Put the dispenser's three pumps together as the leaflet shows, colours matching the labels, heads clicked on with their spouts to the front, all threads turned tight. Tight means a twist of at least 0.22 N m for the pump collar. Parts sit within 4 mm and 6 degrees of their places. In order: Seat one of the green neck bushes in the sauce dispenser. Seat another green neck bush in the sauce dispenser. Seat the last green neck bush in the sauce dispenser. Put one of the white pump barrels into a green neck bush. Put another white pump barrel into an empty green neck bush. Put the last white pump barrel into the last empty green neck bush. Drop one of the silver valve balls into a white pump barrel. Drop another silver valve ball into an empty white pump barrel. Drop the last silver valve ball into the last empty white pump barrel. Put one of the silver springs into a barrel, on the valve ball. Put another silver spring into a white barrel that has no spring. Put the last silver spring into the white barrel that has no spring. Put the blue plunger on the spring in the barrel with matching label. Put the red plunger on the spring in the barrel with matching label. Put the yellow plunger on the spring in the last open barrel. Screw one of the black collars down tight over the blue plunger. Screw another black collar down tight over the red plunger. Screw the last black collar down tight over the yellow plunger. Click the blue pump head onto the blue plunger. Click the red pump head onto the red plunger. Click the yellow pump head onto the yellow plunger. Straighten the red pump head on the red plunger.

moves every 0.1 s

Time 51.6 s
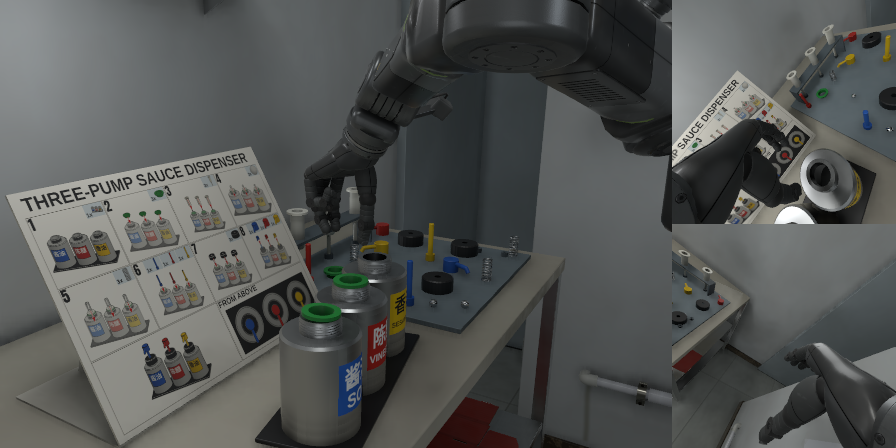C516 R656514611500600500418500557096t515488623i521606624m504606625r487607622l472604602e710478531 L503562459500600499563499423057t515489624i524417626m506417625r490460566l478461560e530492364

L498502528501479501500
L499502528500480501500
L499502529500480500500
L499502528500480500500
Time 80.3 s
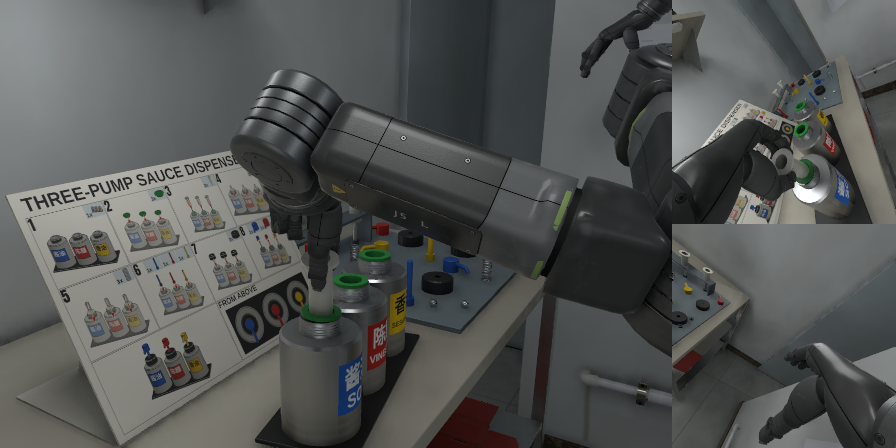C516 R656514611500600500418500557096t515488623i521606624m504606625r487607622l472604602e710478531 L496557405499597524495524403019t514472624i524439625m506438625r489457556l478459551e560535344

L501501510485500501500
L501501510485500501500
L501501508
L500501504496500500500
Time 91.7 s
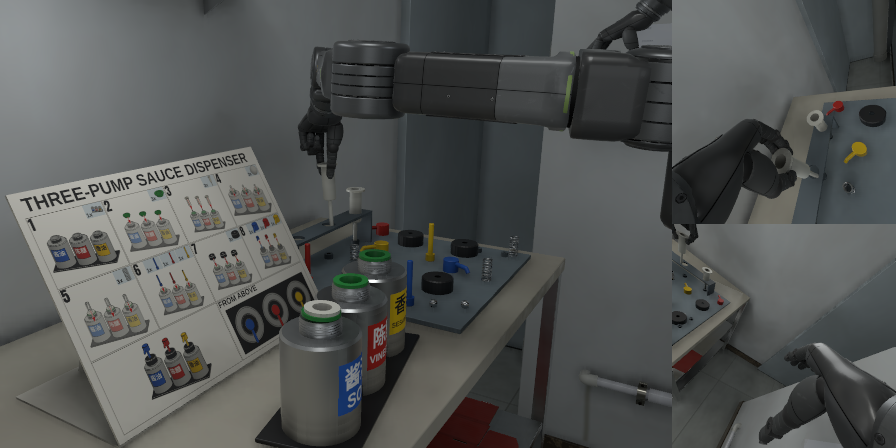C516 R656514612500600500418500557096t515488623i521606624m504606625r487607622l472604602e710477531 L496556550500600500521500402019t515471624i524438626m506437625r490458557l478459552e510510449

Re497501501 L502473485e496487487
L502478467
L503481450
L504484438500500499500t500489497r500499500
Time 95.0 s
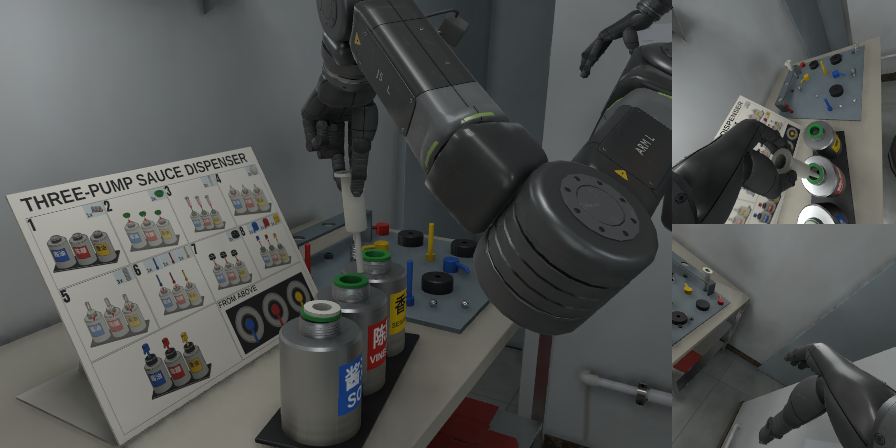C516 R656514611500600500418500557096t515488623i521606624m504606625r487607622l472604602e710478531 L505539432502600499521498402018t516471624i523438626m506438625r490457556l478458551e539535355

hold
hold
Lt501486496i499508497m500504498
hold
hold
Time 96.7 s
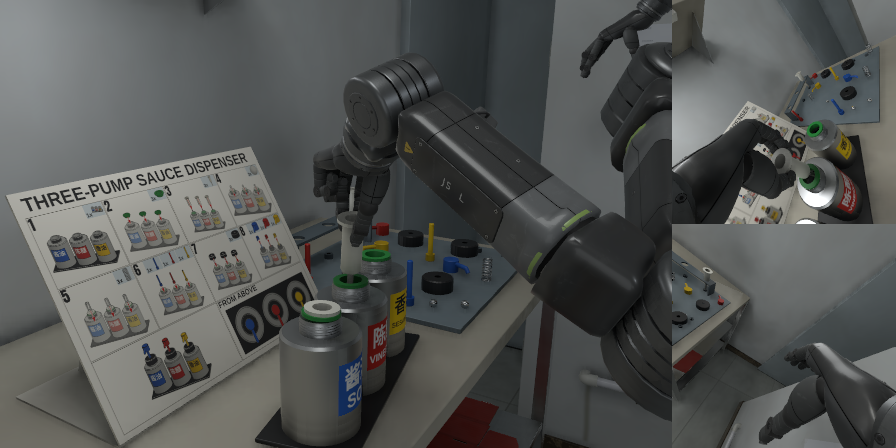C516 R656514611500600500418500557096t515488623i521606624m504606625r487607622l472604602e710478531 L505553431488597523520525405018t514471624i524438625m506437624r490457556l478458551e561548349

Le508459481
L500499501
hold
hold
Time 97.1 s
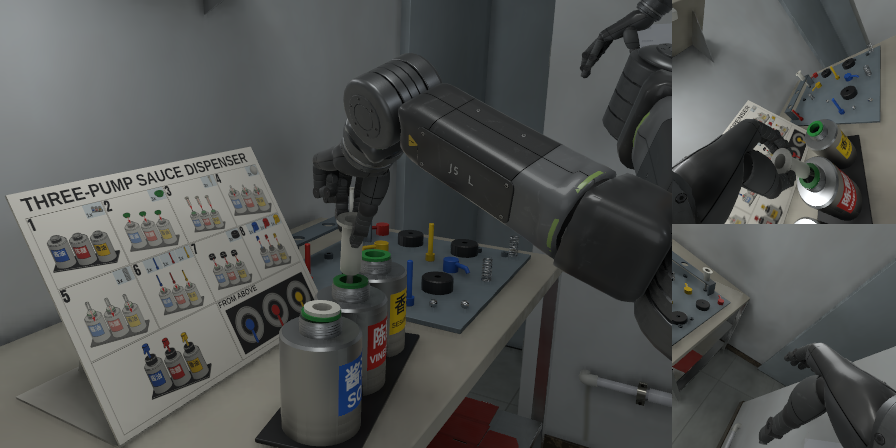C516 R656514611500600500418500557096t515488623i521606624m504606625r487607622l472604602e709478531 L505553431488597523520525405018t514471624i524438625m506437624r490457556l478458551e563538344

hold
hold
L500500501501505500500
L499501500501510500500
L498502500501513500500
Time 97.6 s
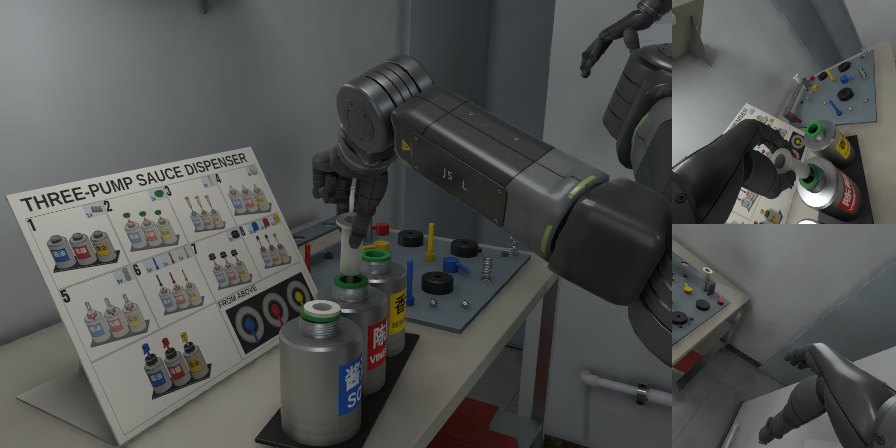C516 R656514611500600500418500557096t515488623i521606624m504606625r487607622l472604602e709478531 L505554431490596525514526404018t514471624i524438625m506437624r490457556l478458551e562539345

L498502501501515500500
L499503501502516500500
L499502500502516500500
L499502500501514500500t502487497m500505498
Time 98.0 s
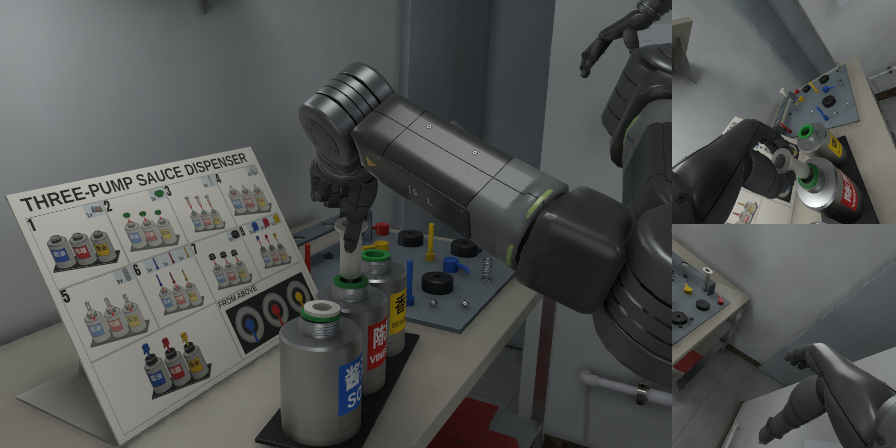C516 R656514611500600500418500557096t515488623i521606624m504606625r487607622l472604602e709478531 L505555431495596529493528404018t514471624i524438625m506437624r490457556l478458551e557541347

L500501500501511500500
L500500501500506500500
hold
hold
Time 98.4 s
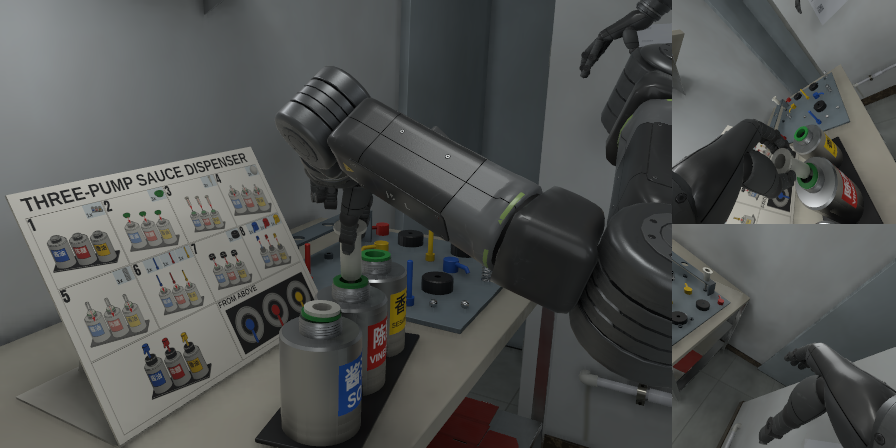C516 R656514611500600500418500557096t515488623i521606624m504606625r487607622l472604602e709478531 L504556431498595530484529406018t514471624i524438625m506437624r490457556l478458551e554541349

hold
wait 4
L501501499
L501503499
L501503498
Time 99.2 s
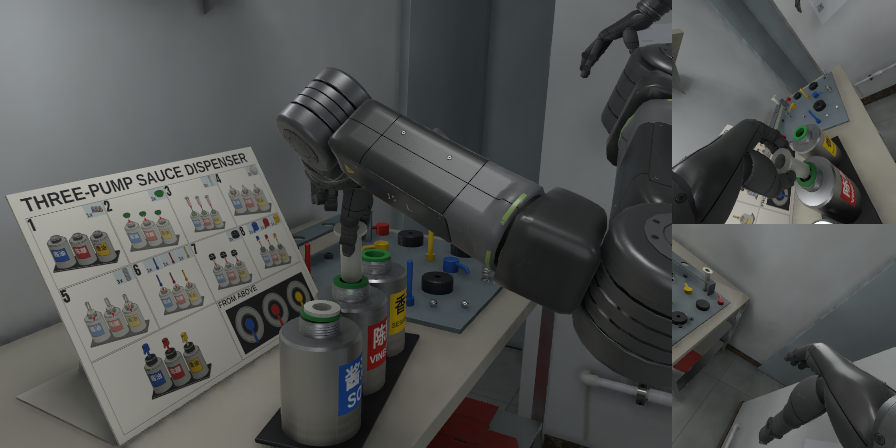C516 R656514611500600500418500557096t515488623i521606624m504606625r487607622l472604602e709478531 L504556430498596529484529406018t514471624i524438625m506437624r490457556l478458551e555541348

hold
L500501499
L500500499
L500500498
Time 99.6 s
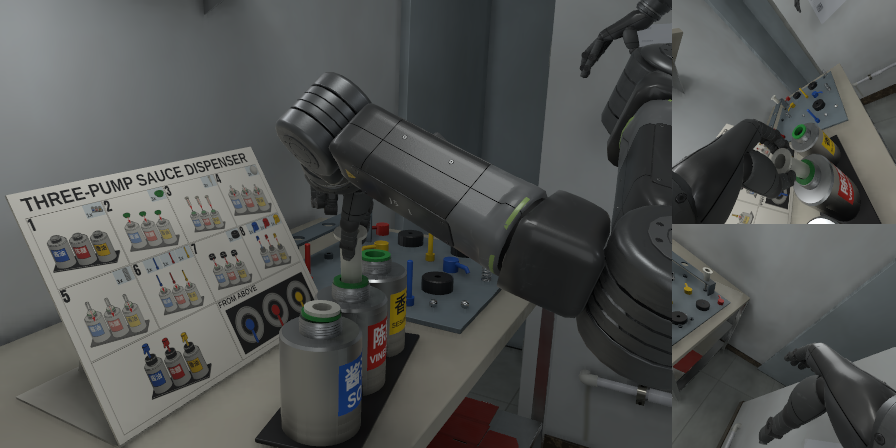C516 R656514611500600500418500557096t515488623i521606624m504606625r487607622l472604602e709478531 L504557429498596529484529406018t514471624i524438625m506437624r490457556l478458551e555541348

L500499499499500500500
L501499503494500501500
L502500508489500502500
L502500510486501503500
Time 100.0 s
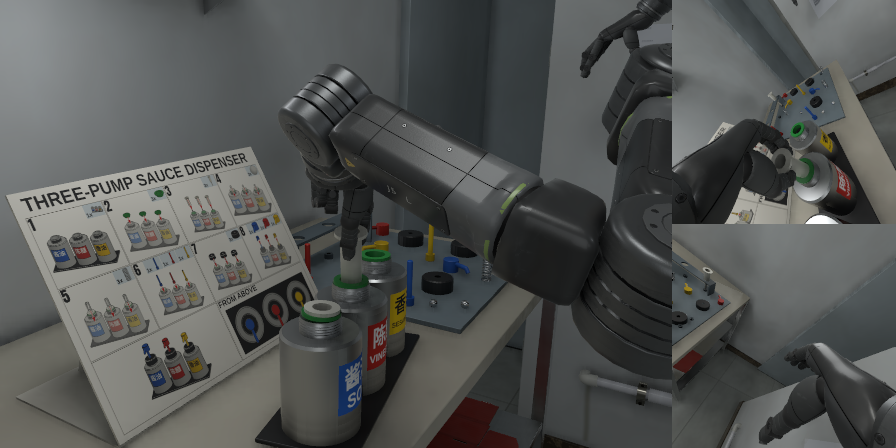C516 R656514611500600500418500557096t515488623i521606624m504606625r487607622l472604602e709478531 L505557430497597522483522404018t514471624i524438625m506437624r490457556l478458551e553538348

L502501510486501503500
L501501507491500502500
L501501504
L501501502
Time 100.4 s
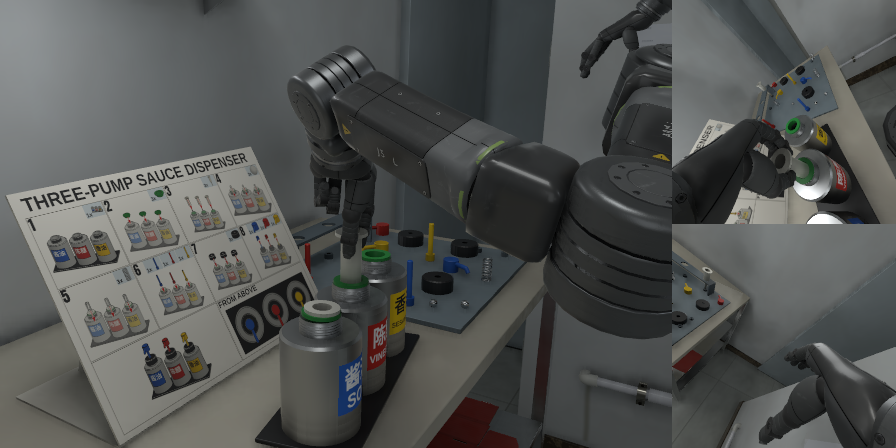C516 R656514611500600500418500557096t515488623i521606624m504606625r487607622l472604602e709478531 L505558432494599509483508402018t514471624i524438625m506437624r490457556l478458551e548532349

hold
hold
hold
L501507501e502505500
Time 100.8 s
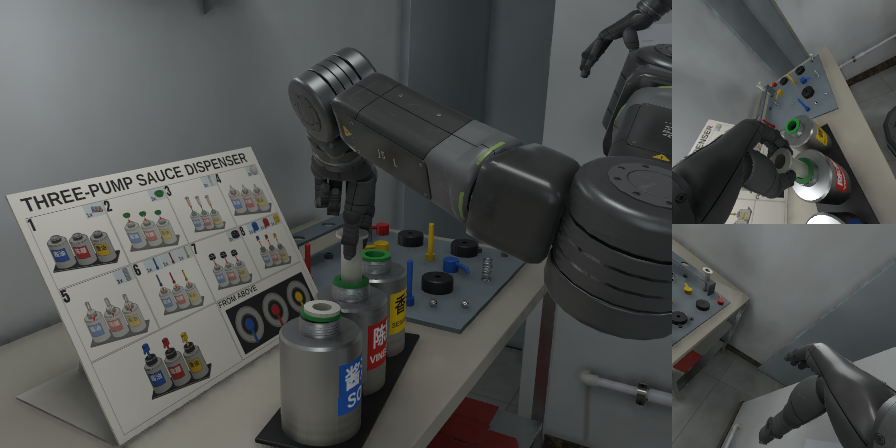C516 R656514611500600500418500557096t515488623i521606624m504606625r487607622l472604602e709478531 L505559432494599510483509402018t514471624i524438625m506437624r490457556l478458551e548532349

L501516501e504508500
L501520501500500501500
L500518501
L501511501
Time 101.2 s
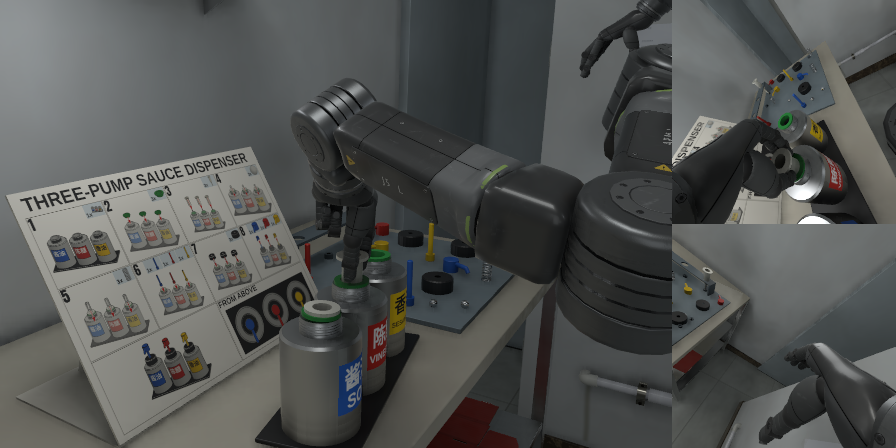C516 R656514611500600500418500557096t515488623i521606624m504606625r487607622l472604602e709478531 L505566432494599510483508402018t514471624i524438625m506437624r490457556l478458551e550535349

hold
hold
Lt503486496
hold
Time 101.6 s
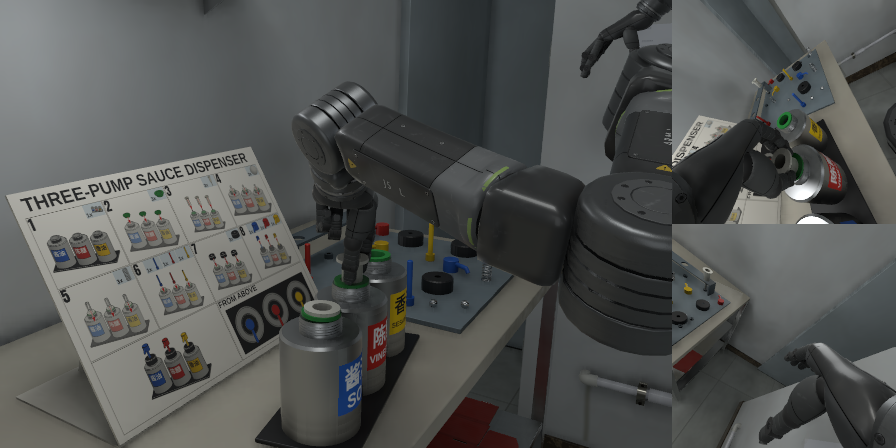C516 R656514611500600500418500557096t515488623i521606624m504606625r487607622l472604602e709478531 L505566432493599510483508402018t514471624i524438625m506437624r490457556l478458551e550535348

Lt501493498i499504499m500503499
Lt499500500i500501500m500501500
Lt500501500i500499500m500499500
L500500500t500502500i500498500m500498500
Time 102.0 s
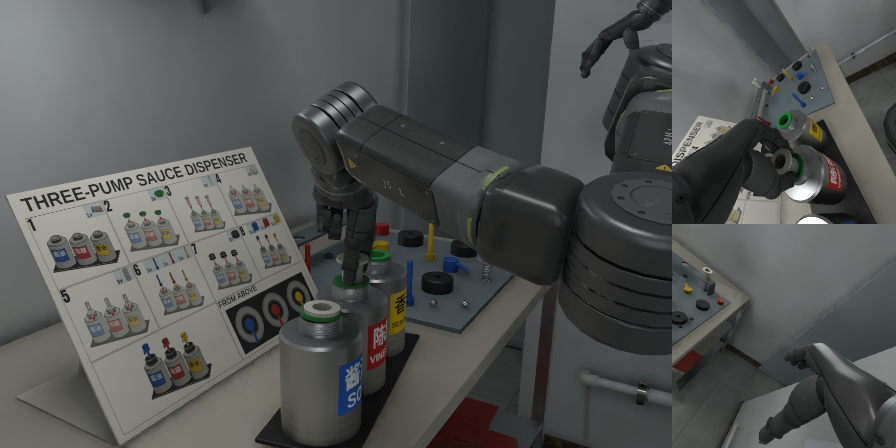C516 R656514611500600500418500557096t515488623i521606624m504606625r487607622l472604602e709478531 L505566433493599510483508402021t514472624i524437626m506436625r490457556l478458551e550535348

Lt500502500i500498500m500497500
Lt500503500i500497500m500497500
Lt500508500i500491500m500492500r500502503l501502502
Lt501512500i500486500m500487500r500503504l500501503
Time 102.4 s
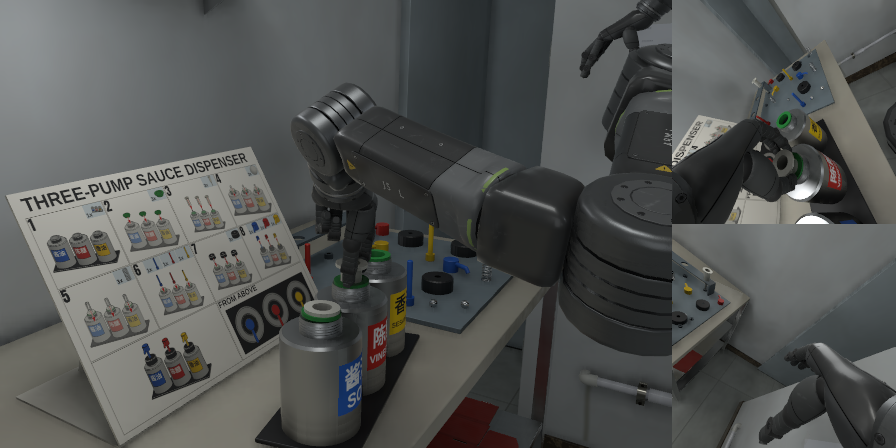C516 R656514611500600500418500557096t515488623i521606624m504606625r487607622l472604602e709478531 L505567432494599510483508402033t514478624i524430626m506430625r490458558l478459552e551535348

Lr500502507l501502506
Ll500501504
Lm501498500r500500504
Ll500500502
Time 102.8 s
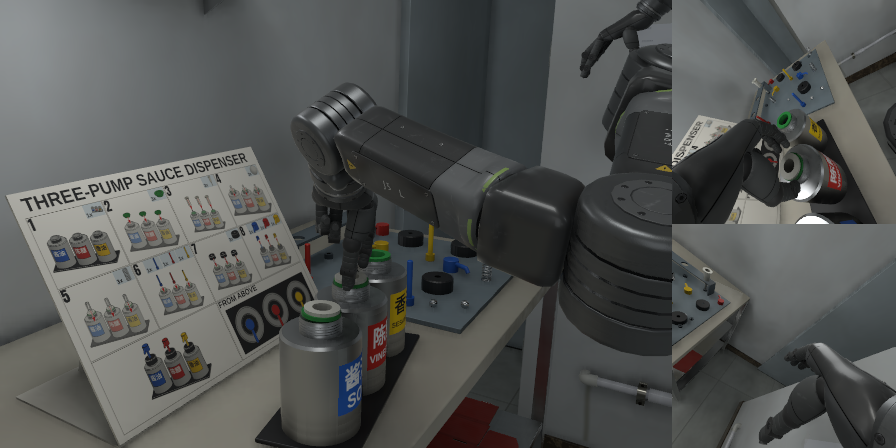C516 R656514611500600500418500557096t515488623i521606624m504606625r487607622l472604602e709478531 L505567432494599510483508402050t515486624i524421626m506421625r490460564l478460557e551535348

Lr500500502
Lr500500502
Ll500500501
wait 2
L501489502t500501500i500499500m500499500l501501501
L501480505
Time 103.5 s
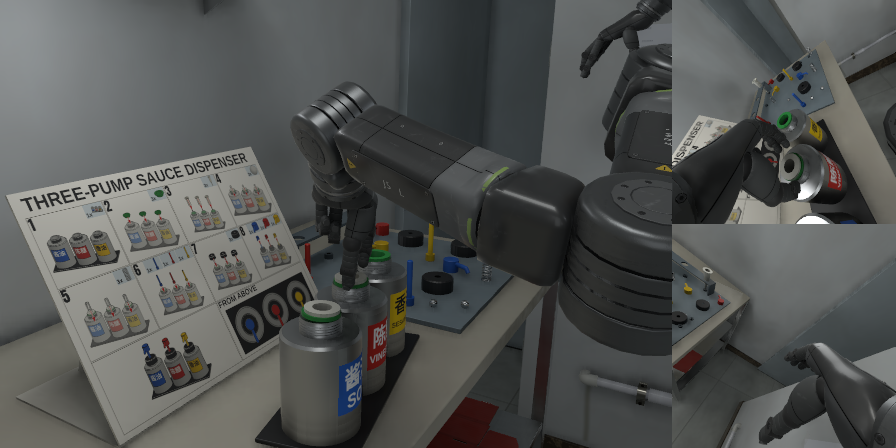C516 R656514611500600500418500557096t515488623i521606624m504606625r487607622l472604602e709478531 L505565432494599510483508402050t515486624i524421626m507421625r490460566l478461559e550535348

L501478515500499500500
L501483528499498500500
L502489546499497500500e467489518
L502494560499495499500e457486528
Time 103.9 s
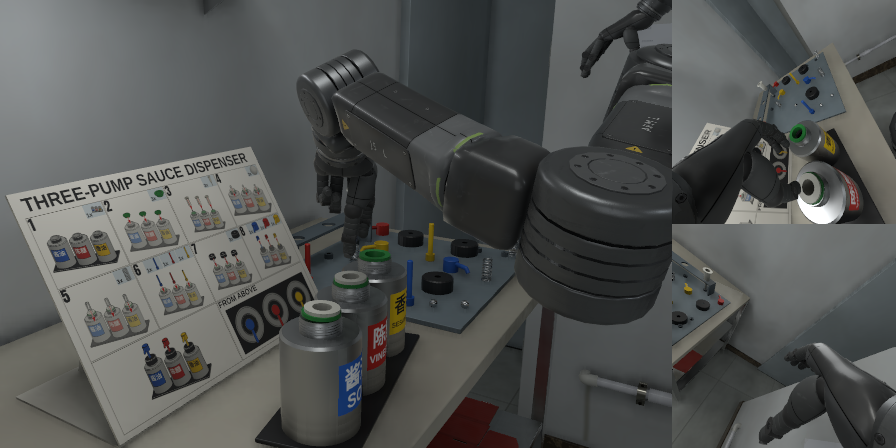C516 R656514611500600501418500557096t515488623i521606624m504606625r487607622l472604602e709478531 L505559443493599508485507401051t515487624i524420626m507420625r490460566l479461560e541530353

L503498568499495499500e453482534
L503501569499495499500e452480543
L503501570499495499500e454479548
L503500569499494500500e458479553
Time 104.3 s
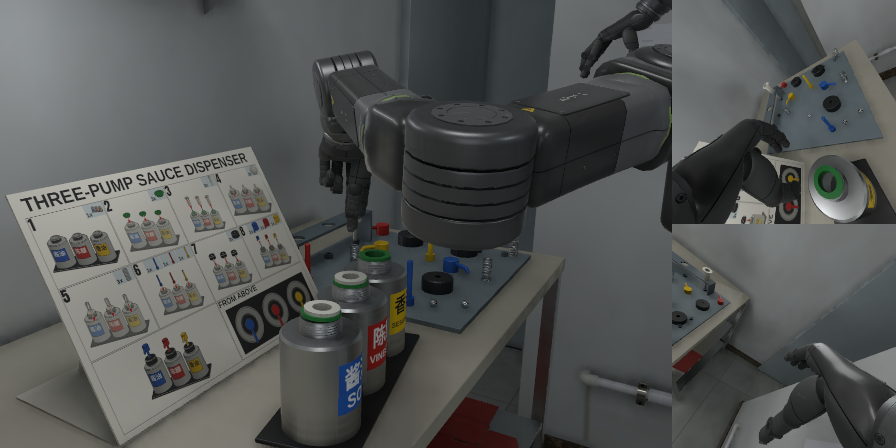C516 R656514611500600500418500557096t515488623i521606624m504606625r487607622l472604602e709478531 L506559467495600506491506401052t515487624i524420626m507420625r490460566l479461560e522523369

L504500569500494500500
L504501568500494499500
L503501569500494499500
L503501569499494500500
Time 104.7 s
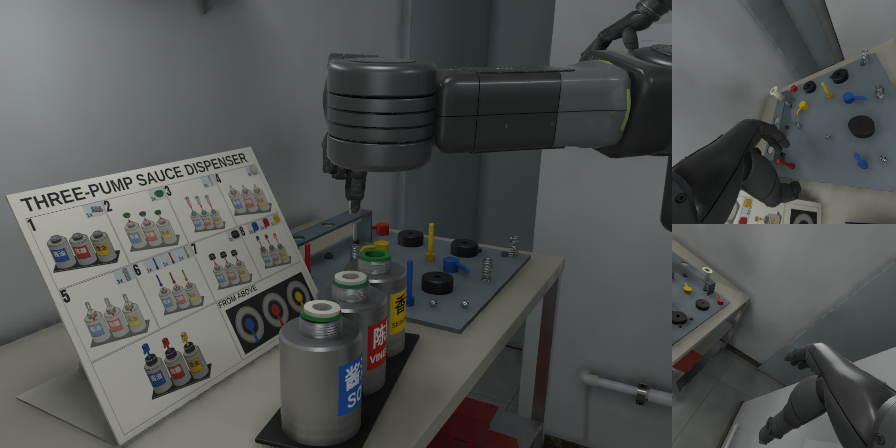C516 R656514611500600500418500557096t515488623i521606624m504606625r487607622l472604602e710478531 L508559498496600504500504400052t515487624i524420626m507420625r490460566l479461560e509514394

L503500569499494500500
L503500568500495500500e494485571
L502500568500495499500
L502500567500494499500
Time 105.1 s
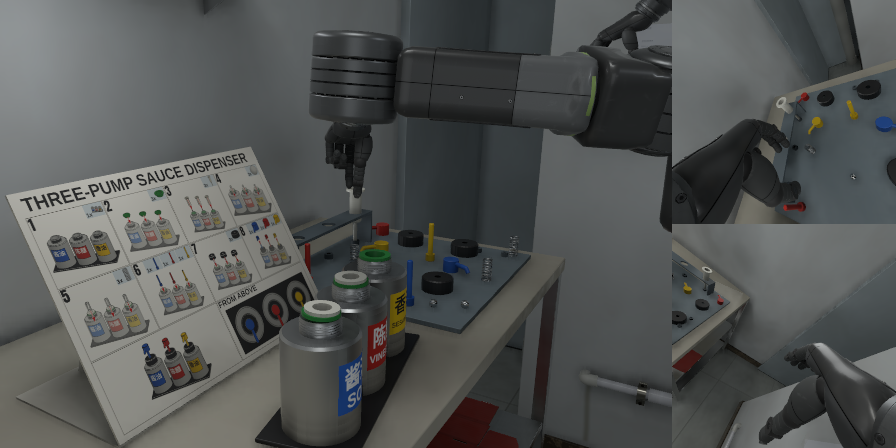C516 R656514612500600500418500557096t515488623i521606624m504606625r487607622l472604602e709478531 L509560526497600502507502400052t515487624i524420626m507420625r490460566l479461560e505508423

L502500568500494500500
L502500568500494500500e518496572
L502500568500494500500e525498571
L502502566500494500500e531504570
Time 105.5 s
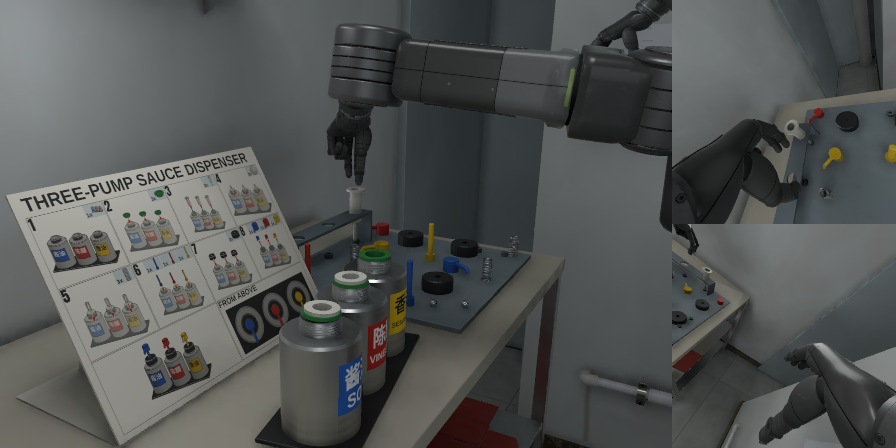C516 R656514612500600500418500557096t515488623i521606624m504606625r487607622l472604602e710478531 L510561554499600501515501401052t515487624i524420626m507420625r490460566l479461560e512506451

L502506559500495499500e535508563
L501510548500496499500
L500513530
L499514514501498501500
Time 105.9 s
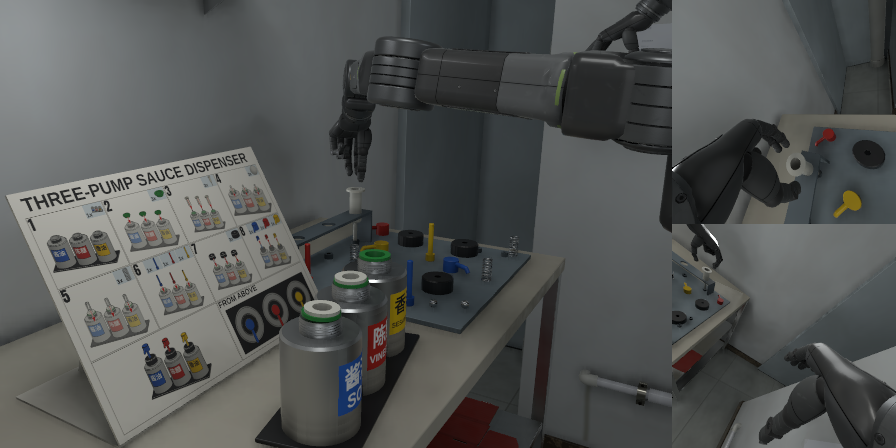C516 R656514612500600500418500557096t515488623i521606624m504606625r487607622l472604602e710478531 L511565574501600500520500402052t515487624i524420626m507420625r490460566l479461560e525510473

L497510503
hold
L498500498500500500500
hold
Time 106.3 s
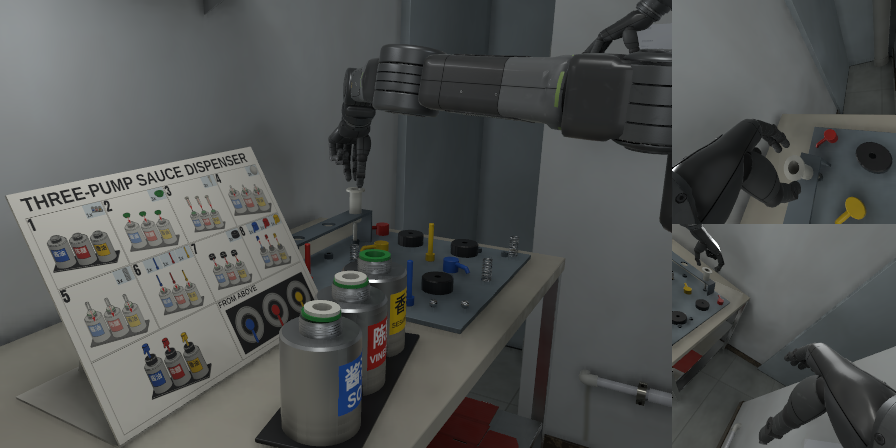C516 R656514612500600500418500557096t515488623i521606624m504606625r487607622l472604602e710478531 L510567576500600500521500402052t515487624i524420626m507420625r490460566l479461560e526512474

hold
hold
hold
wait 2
L500498497
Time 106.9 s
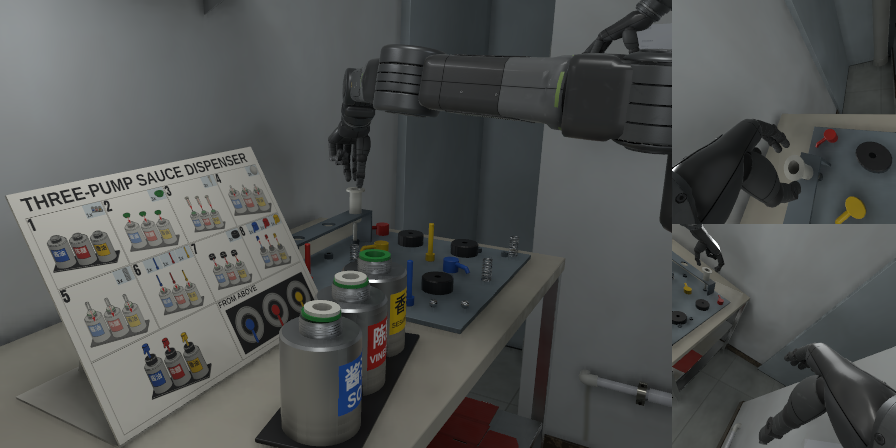C516 R656514612500600500418500557096t515488623i521606624m504606625r487607622l472604602e710478531 L510567576500600500521500402052t515487624i524420626m507420625r490460566l479461560e526512474

hold
L500498497
hold
L500499498
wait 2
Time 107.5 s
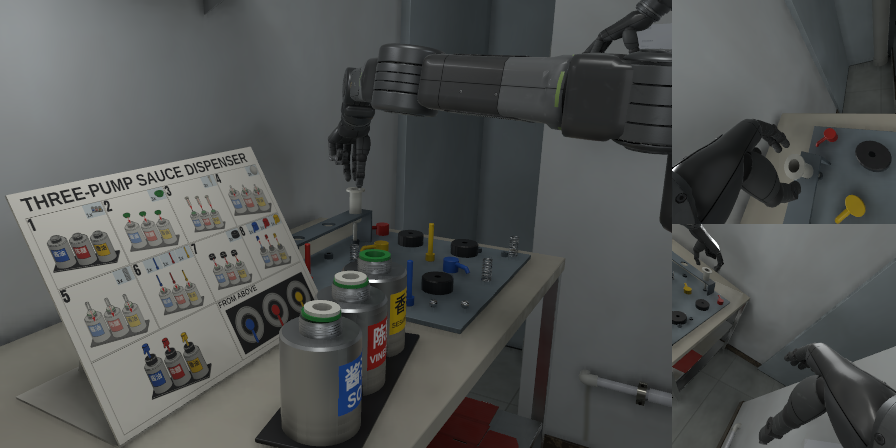C516 R656514612500600500418500557096t515488623i521606624m504606625r487607622l472604602e710478531 L510567575500600500521500402052t515487624i524420626m507420625r490460566l479461560e525512474

L501504498
L501510497
L501513497
L500513499
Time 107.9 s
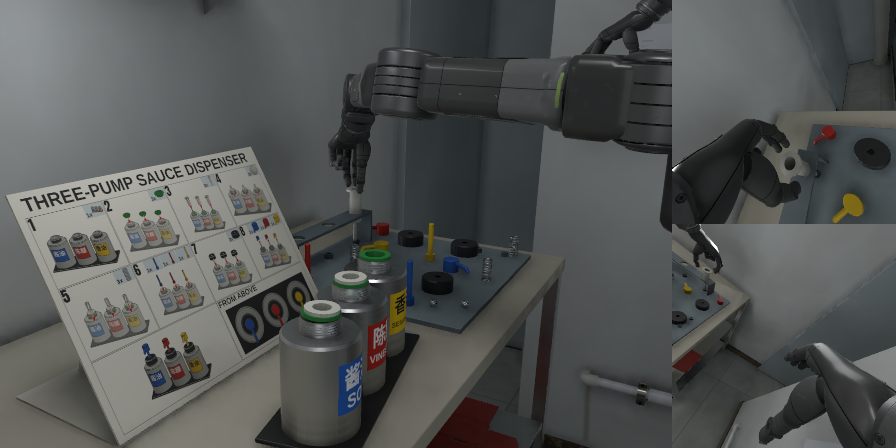C516 R656514612500600500418500557096t515488623i521606624m504606625r487607622l472604602e710478531 L510571574500600500521500402052t515487624i524420626m507420625r490460566l479461560e525514473

L501513499
L501512499
L500507499
hold
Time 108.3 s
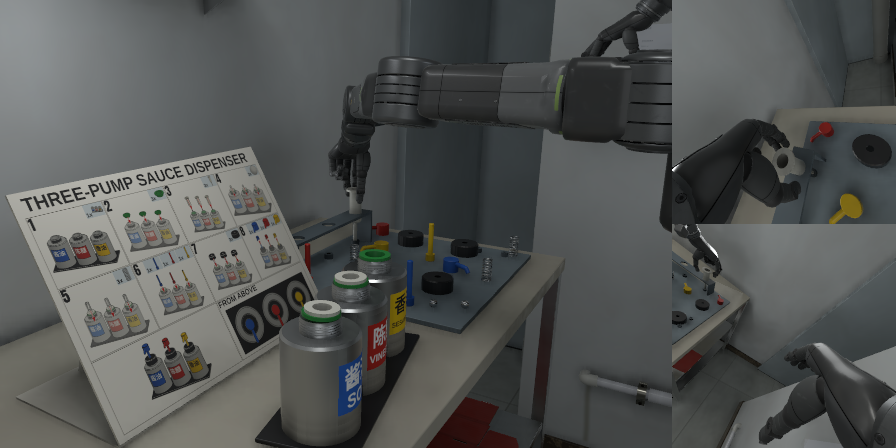C516 R656514612500600500418500557096t515488623i521606624m504606625r487607622l472604602e710478531 L510576575500600500521500402052t515487624i524420626m507420625r490460566l479461560e526516474

hold
hold
Lt500495500i500505500m500504500
Lm500505500
Lt500495500i500505500
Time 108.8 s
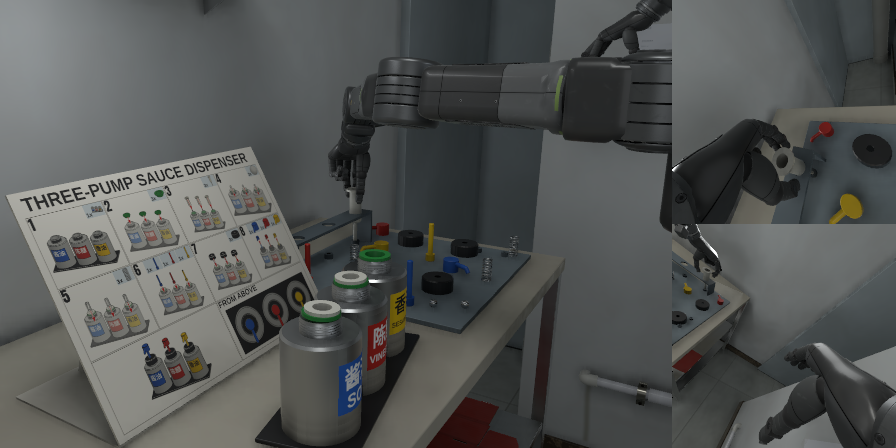C516 R656514612500600500418500557096t515488623i521606624m504606625r487607622l472604602e710478531 L510576575500600500521500402044t515483624i524424626m507424625r490460566l479461560e526516474

Lt500496500i499506500m500504500
Lt500496500i500506500m500504500
Lt500496500i500506500m500504500
Lt500496500i500506500m500504500
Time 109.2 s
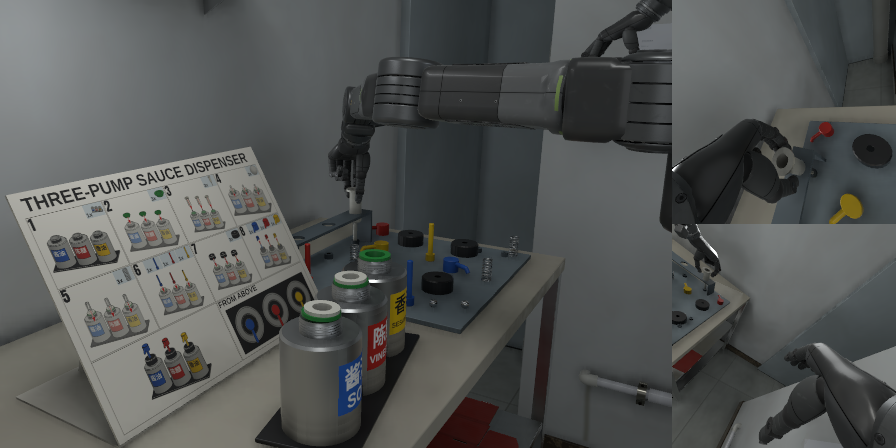C516 R656514612500600500418500557096t515488623i521606624m504606625r487607622l472604602e710478531 L510576575500600500521500402035t515479624i524430626m507428625r490460566l479461560e526516474

Lt500496500i500506500m500504500
Lt500496500i500506500m500504500
Lt500496500i500506500m500504500
L501499498t500496500i500506499m500504500
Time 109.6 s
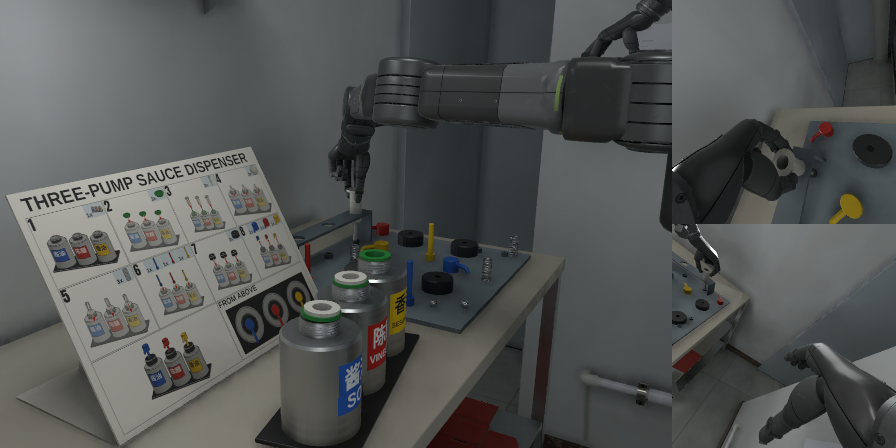C516 R656514612500600500418500557096t515488623i521606624m504606625r487607622l472604602e710478531 L510576575500600500521500402025t515475624i524437626m507433625r490460566l479461560e526516474

Lt500501500i500501499m500504500
Lm500504500
Lm500504501
Lm500502500
Lt501493499i499503499
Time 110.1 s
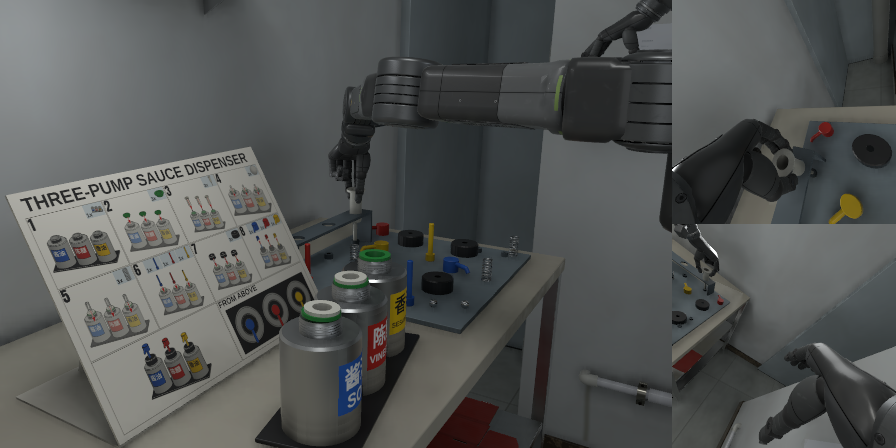C516 R656514612500600500418500557096t515488623i521606624m504606625r487607622l472604602e710478531 L511576575500600500521500402024t515476624i524437625m507437626r490460566l479461560e525516474

Lt501488498i499505499m499504498r500500497l500500498
Lt501484496i498507498m499506497
Lt500491498i499506499m500505498r500500497l501500497
Lt500493498i499506498r500500497l501499497
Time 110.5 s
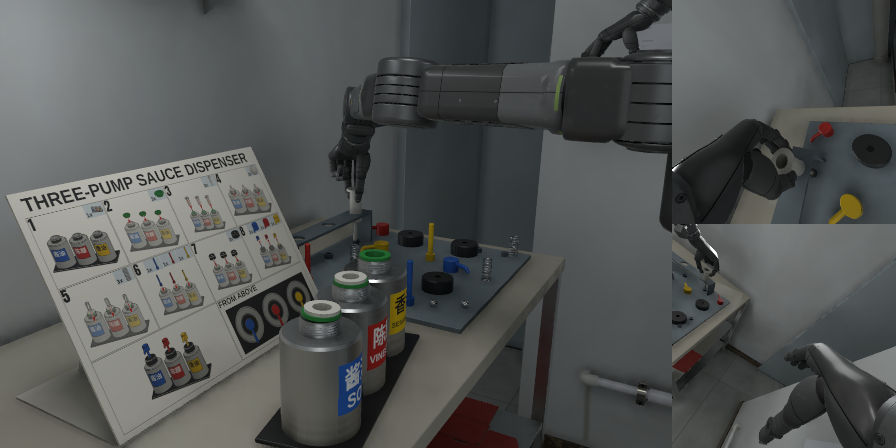C516 R656514612500600500418500557096t515488623i521606624m504606625r487607622l472604602e710478531 L511576575500600500521500402020t515472624i524437625m506437625r490460563l479461557e525516474

hold
Lr500500497l500500498
Lr500500497l500500498
L500498498
L500489498r500499497l500499498
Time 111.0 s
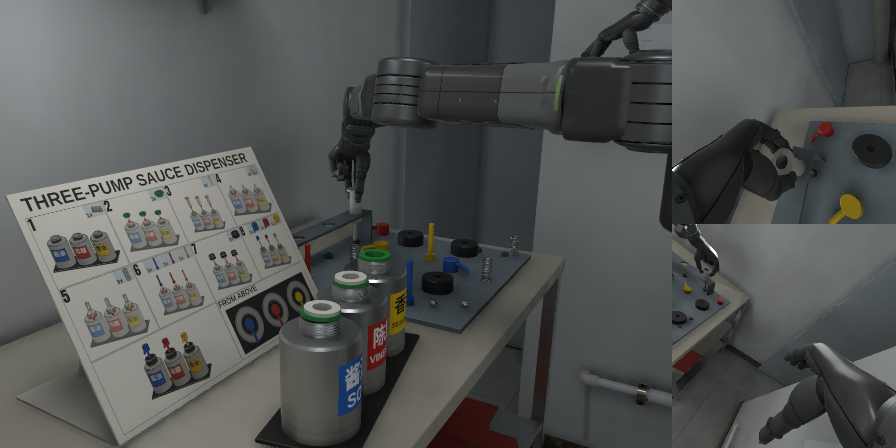C516 R656514612500600500418500557096t515488623i521606624m504606625r487607622l472604602e710478531 L511576575500600500521500402020t515472624i524437625m507437625r491460559l479460554e525516473

L500477498
L501467499
L501463499r499499499l500499499
L501462499e503481503
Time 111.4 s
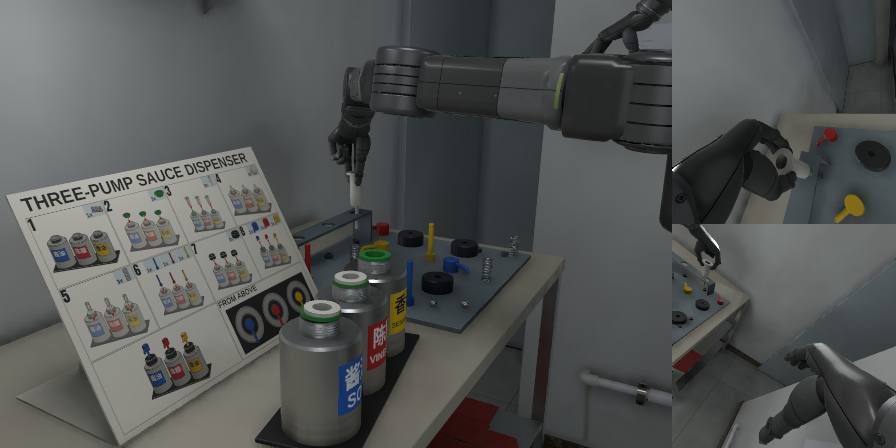C516 R656514612500600500418500557096t515488623i521606624m504606625r487607622l472604602e710478531 L510565575500600500521500402019t515472624i524438625m507438625r490459557l479459552e525512473

L501463498
L501467493i499505499m499503498r500499499l500499499
L501473485
L500477469
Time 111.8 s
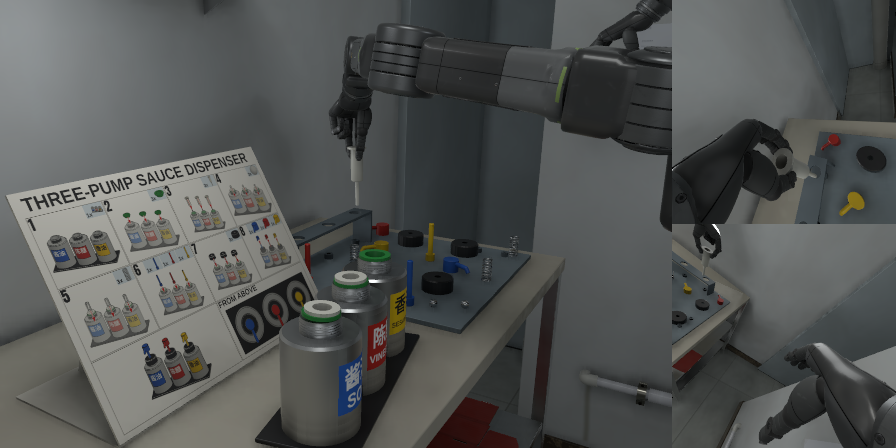C516 R656514612500600500418500557096t515488623i521606624m504606625r487607622l472604602e710478531 L511552572500600500521500402019t515472624i524438625m506438625r490458556l478458551e523504470

L500481452
L500484440499500499500t501492498i499506498m500504498r500499500e470488442
L501488434t501490498i499507498m500505498e473493438
L502490433t501489498i499508498e478497438
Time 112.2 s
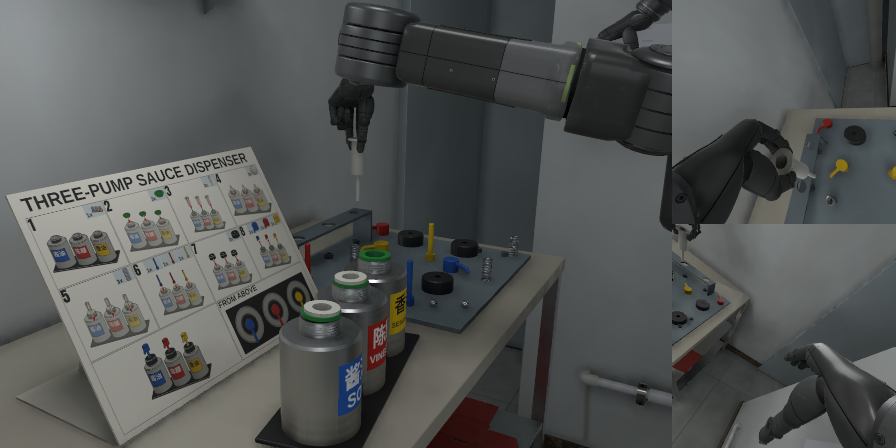C516 R656514612500600500418500557096t515488623i521606624m504606625r487607622l472604602e710478531 L511546554500600500521500402019t515472623i524438625m506438624r490457556l478458551e511500448

L502491433e483501438
L502491433
L502490433499501499500
L502489432
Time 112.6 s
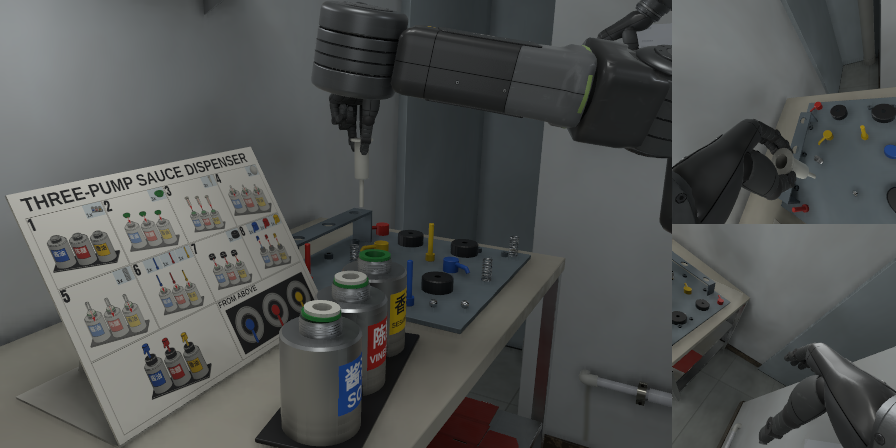C516 R656514612500600500418500557096t515488623i521606624m504606625r487607622l472604602e710478531 L511542524500600500521500402019t514472624i524438625m506438624r490457556l478458551e506502422

L502489432
L502490433499500499500
L503490433
L502489434
